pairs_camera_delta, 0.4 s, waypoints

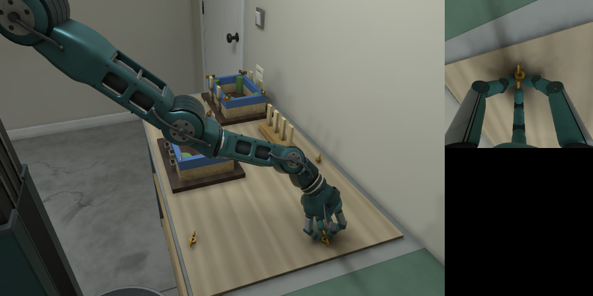R 268 221 875, 22 80 56, -87 -10 49, 18, tips 0 -18 152, 15 9 152, -15 9 152. Base. Camera 709, -2 -83 -56

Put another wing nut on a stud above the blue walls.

position x=+0 y=+1 z=+1 rotation rx=-0.3 ry=+0.2 rz=-0.2 grip=-11 thumb thumb_x=+0 thumb_y=+6 thumb_z=+0 index index_x=-4 index_y=-2 index_z=+0 middle middle_x=+5 middle_y=-3 middle_z=+0 | base forward=+0 left=+0 turn_left=+0.0
